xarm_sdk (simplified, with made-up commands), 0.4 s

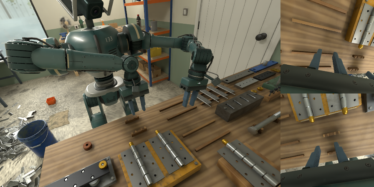R 399 70 120, 16 0 -99, 2 -100 0, 40. L 467 289 111, 9 -25 -96, -1 -97 25, 32. Base. Camera 820 -66 509, -77 28 -57, 41 91 -10
right.set_servo_cartesian([398.8, 69.7, 120.1, -179.9, -9.1, 0.9])
right.set_gripper_position(309)
left.set_servo_cartesian([466.7, 289.4, 111.3, 165.3, -5.1, 0.9])
left.set_gripper_position(247)
base.move(0.0, 0.0, 0.0)

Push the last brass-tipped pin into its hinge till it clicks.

finish()
